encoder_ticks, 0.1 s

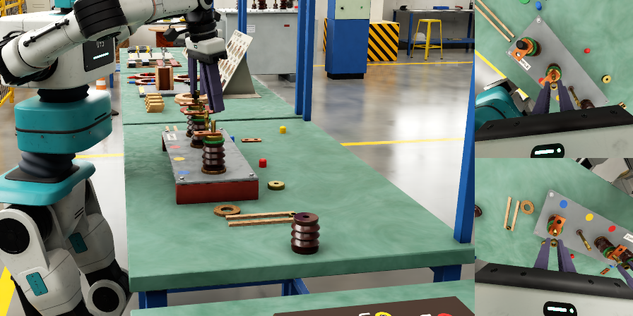R joints 114 30 -96 100 -74 84 -147, 467 -76 224, 15 11 -98, -59 80 0, 18. L joints 125 37 -104 114 -62 87 148, 374 135 222, 0 0 -100, 97 -24 0, 18. Torso joints 369. Base. Camera 761 -1531 532, -16 95 -28, 99 17 0
3345,2391,961,3186,1201,3000,378,18,3473,2474,860,3341,1347,3035,3730,18,369,0,0,2048

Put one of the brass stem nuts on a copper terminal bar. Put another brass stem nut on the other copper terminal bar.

3343,2400,959,3203,1197,2996,386,0,3469,2485,855,3345,1338,3033,3722,0,369,0,0,2048
